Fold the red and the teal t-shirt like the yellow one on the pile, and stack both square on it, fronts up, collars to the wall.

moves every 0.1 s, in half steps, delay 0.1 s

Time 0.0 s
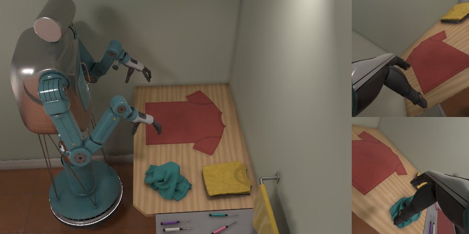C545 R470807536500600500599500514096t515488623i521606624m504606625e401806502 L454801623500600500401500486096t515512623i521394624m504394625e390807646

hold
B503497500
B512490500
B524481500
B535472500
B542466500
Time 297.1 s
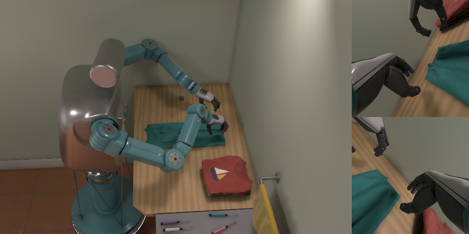C545 R557834564508600501595492529043t515518624i521576625m504576626e500803491 L552837609531595505412527538043t515482624i521424626m504424625e466782667

R502500501
R508502502 L505500496498498503500
R513506505500498500500 L509500492497496505500
R517510507 L513502489499496506500
R517512507499500502500 L513502489498494508500
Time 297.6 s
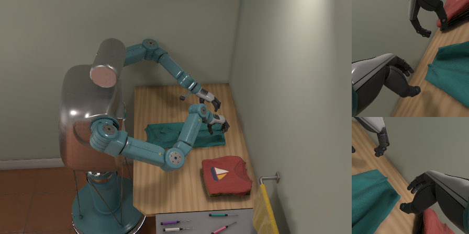C545 R559835565508600501595492529043t515518624i521576625m504576626e500803492 L554837608528596504410525537043t515482624i521424626m504424625e468781665

R518512508501500503500 L516504488498494508500
R518514508501498503500 L519506488497492510500t500501501
R518516508499498502500 L519510488497492510500
R517518507499500502500t500499500i500501500m500501500 L517512487497492510500t500501500
R514518508499500502500 L517514487497492510500
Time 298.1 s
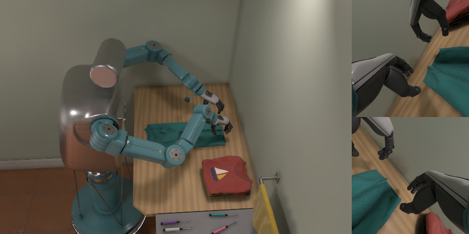C545 R563839567506600501595494530043t515518624i521576625m504576626e501802497 L558839605520598503406518530044t515483625i521424626m504424625e474781659

R513520505500498504500 L519514488497492510500
R513520505 L518516489497492510500
R511522501 L518516489497492510500m500499500
R508522502 L518518489497494510500
R506524501499500502500 L517520491497494510500
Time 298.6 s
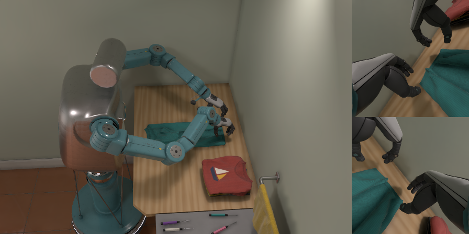C545 R567844568503600501595497531045t515517624i521577625m504577626e500802500 L562843602511599502403510523045t515483624i521424626m504423625e479782652

R505522503 L514524492498494508500
R503522502 L513526494498494508500i500499500
R503520502 L511526493498496508500
R502516501 L510522494499496506500
R502508501 L505514499
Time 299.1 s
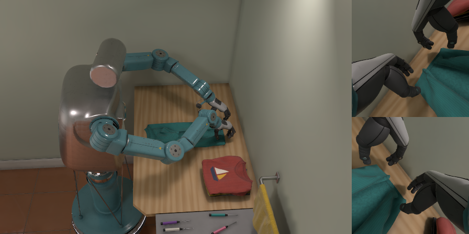C545 R568850569503600500595498531045t515517624i521577625m504577626e499804502 L565849600503600500402503518045t515483624i521423626m504423625e482785645

hold
R500500500 L500500500500500500500
Le503492499
hold
hold
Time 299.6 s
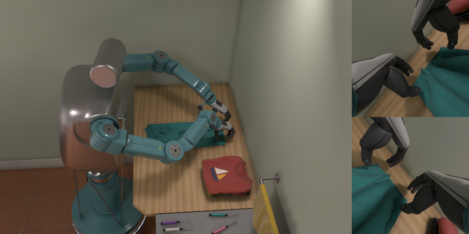C545 R568851569503600500595497531045t515517624i521577625m504577626e499804502 L565851600502600500402502518045t515483624i521423626m504423625e482785644

hold
R500508500499500502500 L502508501
R502516501 L502516501
R502522501501500503500 L502522501502500501500
R502524501501502503500e500500504 L502524501
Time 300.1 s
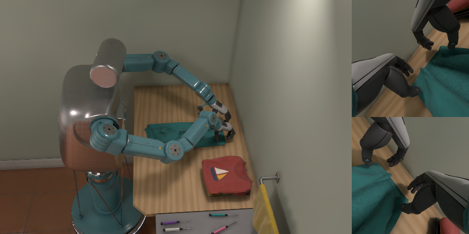C545 R568853569501600500595499531045t515517624i521577625m504577626e499804504 L566853600501600500402501518045t515483624i521423626m504423625e483786643

R502522501e500498504 L502522501
R502518501 L502520501499500502500
R500510500
L500504500
hold
